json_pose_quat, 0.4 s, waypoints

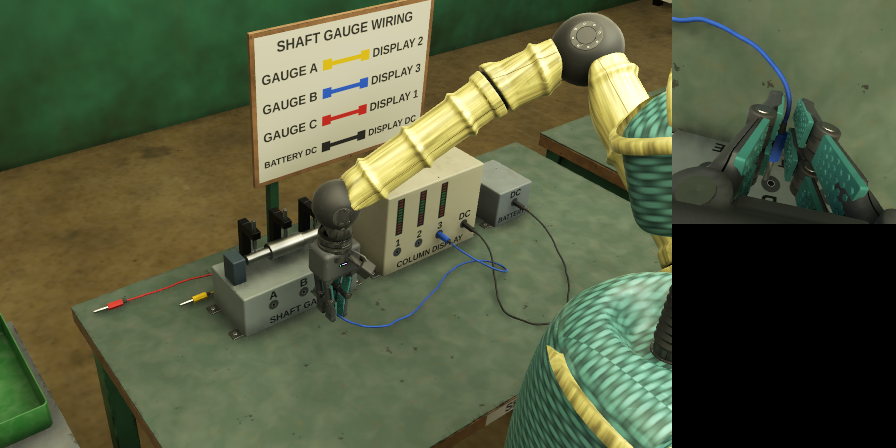R 639 115 934, 3 0 -100, -12 99 0, 12. Base. Camera -316 671 1869, 71 -42 -56, -49 -87 2
{"arm": {"position": [0.639, 0.115, 0.934], "rotation": [0.013, -0.058, 0.998, 0.000], "gripper": 0.012}, "base": [0.000, 0.000, 0.000]}

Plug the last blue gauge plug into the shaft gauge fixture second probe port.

{"arm": {"position": [0.652, 0.124, 0.926], "rotation": [0.012, -0.058, 0.998, 0.000], "gripper": 0.000}}
